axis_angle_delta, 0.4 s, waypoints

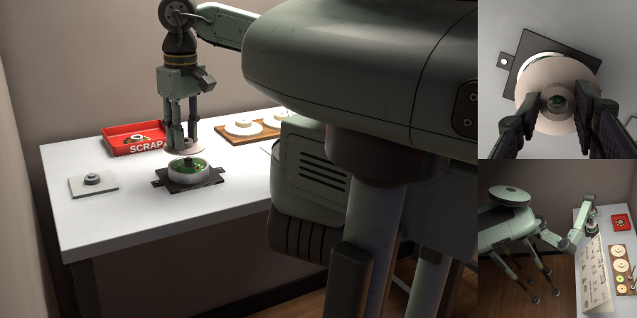R 611 -108 100, 0 1 -100, 1 100 1, 34. Base. Camera -19 444 446, 59 -68 -43, -75 -66 1

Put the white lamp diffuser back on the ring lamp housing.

position: 0.2 -0.9 -1.8; rotation: -0.02 -0.02 1.00 13.9; gripper: 0.0
base: 0.0 0.0 0.0
